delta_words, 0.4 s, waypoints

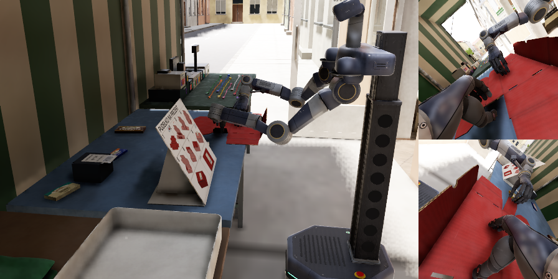R 182 583 2074, -3 100 -2, -32 -3 -95, 96, tips 15 -12 122, 21 105 125, 4 106 125, -13 107 122, -28 105 102. L 62 548 1850, 4 88 47, -9 47 -88, 31, tips 15 -24 124, 21 -70 125, 4 -70 125, -12 -71 122, -28 -72 109. Base. Camera 1398, 0 31 95, 100 1 0

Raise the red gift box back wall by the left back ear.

R right 1 down 19 tipaway 1 tipright 2t501504501i500501499m498499502r500500500l501500500 L left 8 down 1 away 27 tipnear 7 cw 1 tipleft 5 close 11t500494500i500505500m500506500r500506500l500506500 B500500500
